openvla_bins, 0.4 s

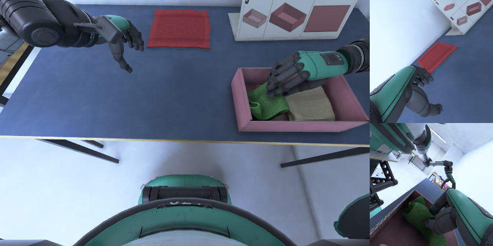R 235 -76 368, -50 40 77, -86 -12 -50, 6, tips 15 29 124, 17 50 125, 4 50 127, -12 47 122, -28 59 109. L -144 -186 393, 10 27 96, -30 93 -23, 60, tips 15 -9 125, 21 -84 125, 4 -84 125, -12 -85 122, -27 -87 109. Base. Head 0 52. Camera 387, 0 -40 -91

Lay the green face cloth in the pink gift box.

142 132 135 128 135 127 0 128 128 128 128 128 128 128 128 128 128 128 128 128 128 128 128 128 128 128 128 128 160 128 128 128 128 128 128 128 128 128 128 128 128 128 128 128 128 128 128 128 128
